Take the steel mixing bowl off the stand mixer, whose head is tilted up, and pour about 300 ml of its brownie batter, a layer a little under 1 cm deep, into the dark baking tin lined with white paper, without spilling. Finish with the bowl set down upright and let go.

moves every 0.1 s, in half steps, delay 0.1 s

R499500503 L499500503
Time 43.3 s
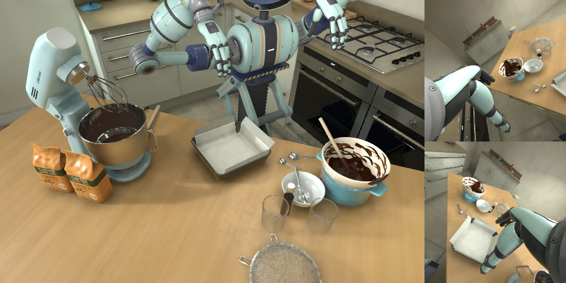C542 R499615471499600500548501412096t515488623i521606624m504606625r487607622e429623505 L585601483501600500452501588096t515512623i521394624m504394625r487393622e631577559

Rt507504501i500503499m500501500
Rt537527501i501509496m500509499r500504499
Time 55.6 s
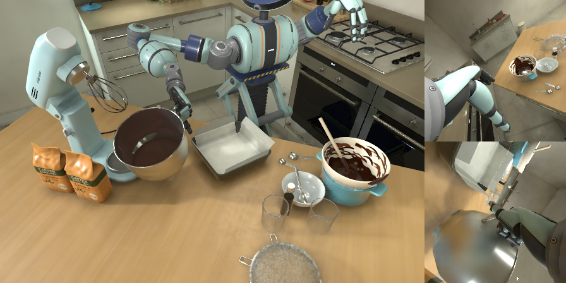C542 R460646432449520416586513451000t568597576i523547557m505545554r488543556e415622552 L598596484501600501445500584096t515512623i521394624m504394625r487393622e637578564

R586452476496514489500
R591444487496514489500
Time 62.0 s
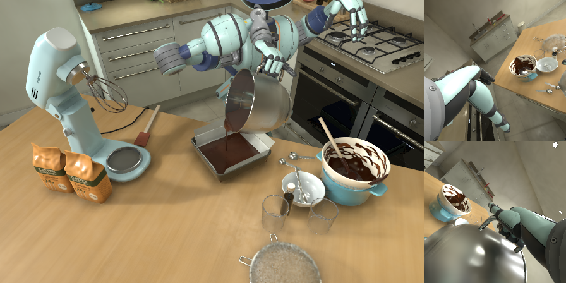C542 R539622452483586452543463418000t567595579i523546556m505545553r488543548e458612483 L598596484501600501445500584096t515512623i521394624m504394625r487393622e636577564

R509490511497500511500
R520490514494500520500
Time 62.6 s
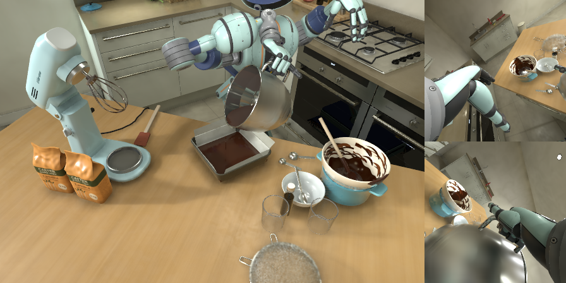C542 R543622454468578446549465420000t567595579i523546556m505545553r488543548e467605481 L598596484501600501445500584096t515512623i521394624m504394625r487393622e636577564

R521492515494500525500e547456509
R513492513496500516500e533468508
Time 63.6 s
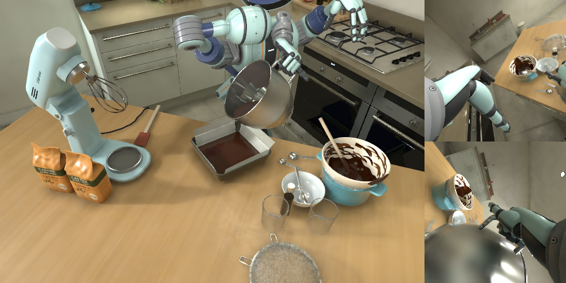C542 R548621455455568442555470422000t566596578i523546556m505545553r487542548e475591487 L598596484501600501445500584096t515512623i521394624m504394625r487393622e636577564

Re514488503
R501492509501500506500e514488503
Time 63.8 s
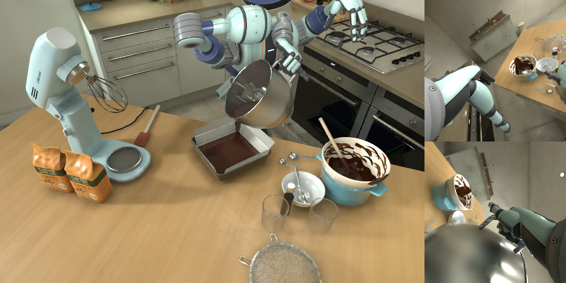C542 R548621455455568442555470422000t566596578i523546556m505545553r487542548e475590489 L598596484501600501445500584096t515512623i521394624m504394625r487393622e636577564

Re514490503
R502492508500500504500
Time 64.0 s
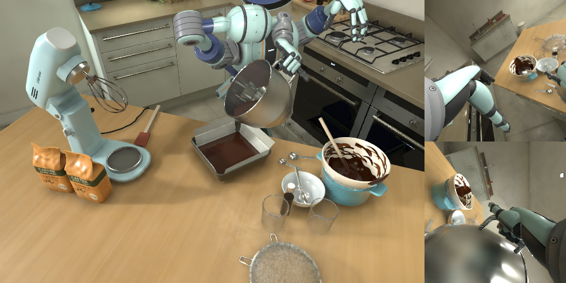C542 R548621455454567442555470422000t566596578i523546556m505545553r487542548e475588490 L598596484501600501445500584096t515512623i521394624m504394625r487393622e636577564

R502492508499500505500
hold
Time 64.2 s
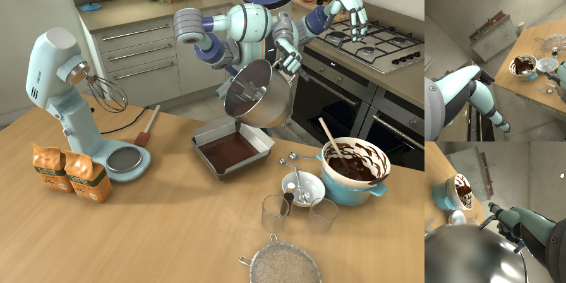C542 R549621455454567442555470422000t566596578i523546556m505545553r487542548e475587491 L598596484501600501445500584096t515512623i521394624m504394625r487393622e636577564

R500492507501500506500
R500492507501500506500
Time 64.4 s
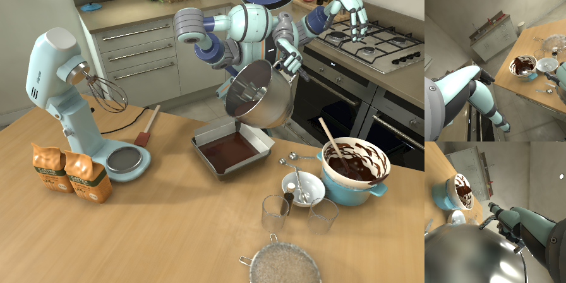C542 R549621455454566441555470422000t566596578i523546556m505545553r487542548e476587491 L599596484501600501445500584096t515512623i521394624m504394625r487393622e636577564

R501492509
hold
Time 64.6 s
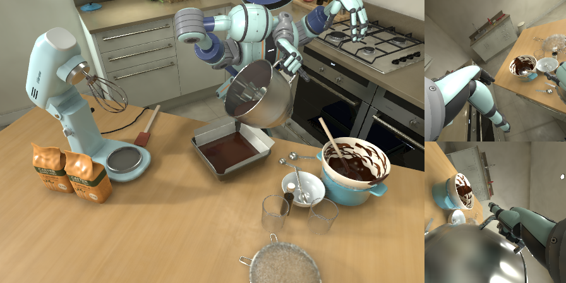C542 R549621455453566442556471422000t566596578i523546556m505545553r487542548e476587491 L598596484501600501445500584096t515512623i521394624m504394625r487393622e636577564

R502492508500500504500
R502492508500500507500
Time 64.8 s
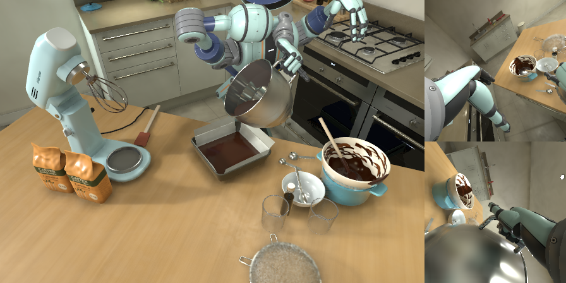C542 R549621456453566442556471422000t566596578i523546556m505545553r487542548e476587491 L598596484501600501445500584096t515512623i521394624m504394625r487393622e636577564

hold
hold
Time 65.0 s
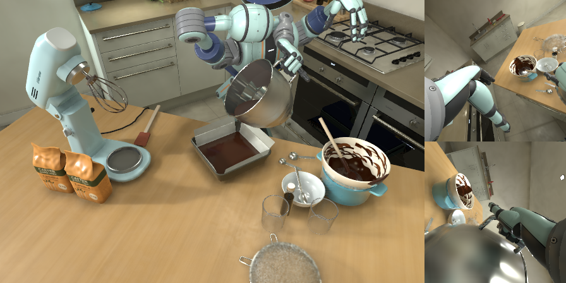C542 R549621456452565441556471422000t566596578i523546556m505545553r487542548e477587491 L598596484501600501445500584096t515512623i521394624m504394625r487393622e636577564

R502492508500500504500
hold
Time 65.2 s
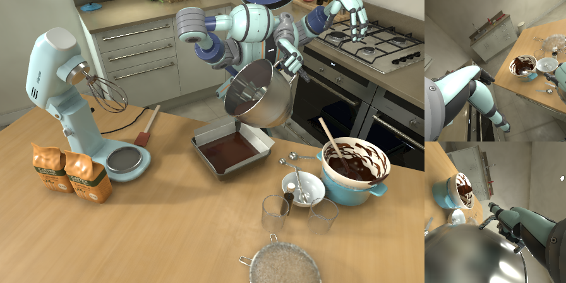C542 R549621456452565441556471422000t566596578i523546556m505545553r487542548e477587491 L598596484501600501445500584096t515512623i521394624m504394625r487393622e636577564

R502492508501500506500
hold
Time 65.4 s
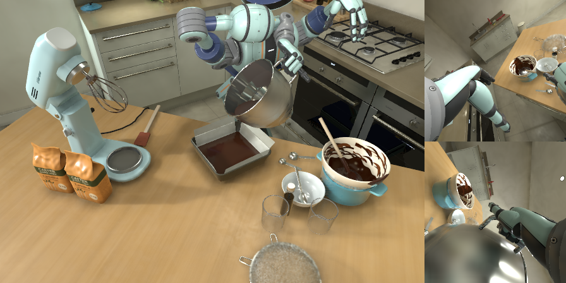C542 R549622456452565441556471422000t566596578i523546556m505545553r487542548e477586491 L598596484501600501445500584096t515512623i521394624m504394625r487393622e636577564

R500492507499500505500
R500492507499500505500
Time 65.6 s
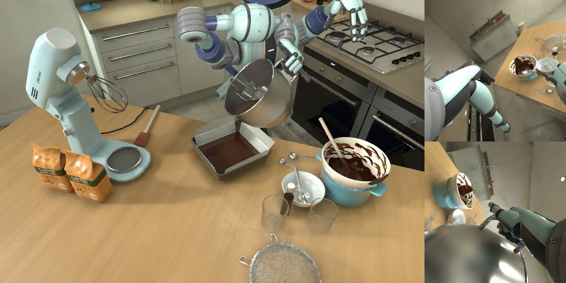C542 R550621456451564441557472422000t566596578i523546556m505545553r487542548e478586491 L598596484501600501445500584096t515512623i521394624m504394625r487393622e636577564

hold
R502492508501500506500
